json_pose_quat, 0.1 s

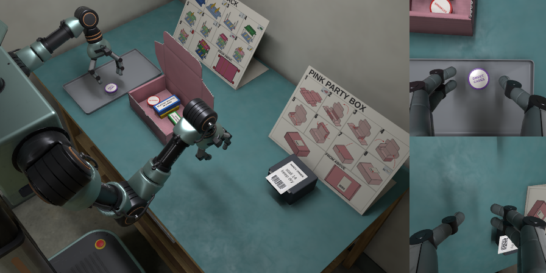R 523 -205 168, 29 5 -96, 96 -1 29, 40, tips 0 -29 145, 12 28 146, -12 28 146. L 477 364 95, 0 -34 -94, -100 4 -1, 66, tips 0 42 145, 12 -41 147, -12 -41 147. Base. Camera -4 -785 1231, 40 47 -79, 77 -64 0
{"right": {"position": [0.523, -0.205, 0.168], "rotation": [0.088, 0.701, 0.697, 0.122], "gripper": 0.040, "thumb": [0.000, -0.029, 0.145], "index": [0.012, 0.028, 0.146], "middle": [-0.012, 0.028, 0.146]}, "left": {"position": [0.477, 0.364, 0.095], "rotation": [0.122, 0.683, -0.710, 0.124], "gripper": 0.066, "thumb": [0.000, 0.042, 0.145], "index": [0.012, -0.041, 0.147], "middle": [-0.012, -0.041, 0.147]}, "base": [0.000, 0.000, 0.000]}

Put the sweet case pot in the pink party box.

{"right": {"position": [0.523, -0.206, 0.167]}, "left": {"position": [0.476, 0.368, 0.091], "rotation": [0.121, 0.683, -0.710, 0.122], "thumb": [0.000, 0.041, 0.145]}}
